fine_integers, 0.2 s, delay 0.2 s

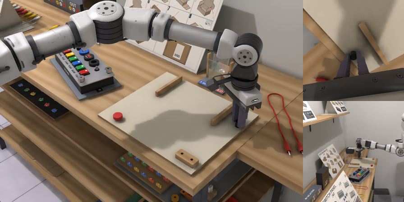R 740 -431 31, 1 0 -100, 45 89 1, 17. Base. Camera -36 -823 736, 59 54 -60, 66 -75 -4
74025,-43140,3089,7206,30522,88,1703,0,0,0

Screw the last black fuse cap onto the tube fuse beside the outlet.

73951,-42875,5883,7008,30572,96,0,1,4,1
